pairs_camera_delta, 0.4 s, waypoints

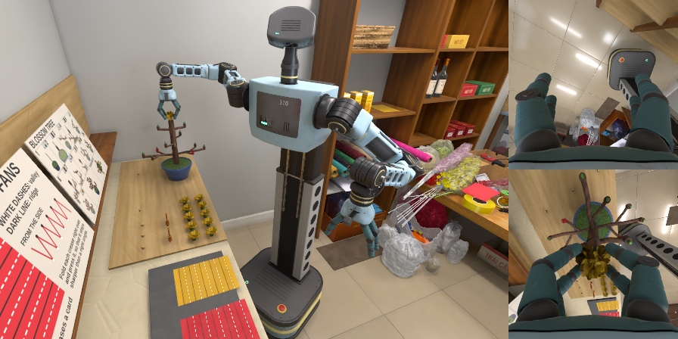R -427 -273 1332, -2 89 46, 98 -7 18, 30, tips 18 -22 131, 19 24 131, -19 23 131, -19 -23 131. L 285 203 772, -2 88 47, -76 -32 57, 112, tips 19 66 131, 19 -66 131, -19 -66 131, -19 66 131. Base. Camera 751, 2 -88 -47

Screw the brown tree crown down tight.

R: position x=+0 y=+0 z=+0 rotation rx=-0.5 ry=+24.5 rz=+12.9 grip=-7 thumb thumb_x=+0 thumb_y=+3 thumb_z=+0 index index_x=+0 index_y=-5 index_z=+1 middle middle_x=+0 middle_y=-4 middle_z=+0 ring ring_x=+0 ring_y=+4 ring_z=+0 | L: position x=+0 y=+0 z=+0 rotation rx=+0.1 ry=+0.0 rz=+0.0 | base forward=+0 left=+0 turn_left=+0.0
